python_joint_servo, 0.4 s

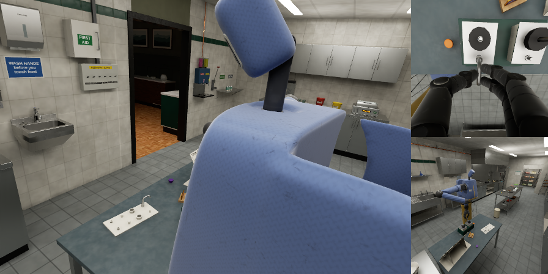R joints 100 70 -120 128 -73 -10 -130, 518 -430 216, -2 -2 -100, 10 -99 2, 2, tips 0 -13 175, 15 11 178, -15 12 177. Torso joints 909. Base. Camera -133 421 921, 60 -72 -34, -75 -66 8
arm.servo_j([1.749, 1.216, -2.096, 2.235, -1.277, -0.171, -2.260])
arm.gripper.move(0.002)
arm.move_thumb(0.000, -0.013, 0.175)
arm.move_index(0.015, 0.011, 0.178)
arm.move_middle(-0.015, 0.012, 0.177)
torso.move(0.909)
base.move(0.000, 0.000, 0.000)

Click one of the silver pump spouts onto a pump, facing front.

arm.servo_j([1.724, 1.196, -2.100, 2.204, -1.265, -0.162, -2.273])
arm.gripper.move(0.000)
arm.move_thumb(0.000, 0.024, 0.152)
arm.move_index(0.015, -0.022, 0.159)
arm.move_middle(-0.015, -0.018, 0.161)
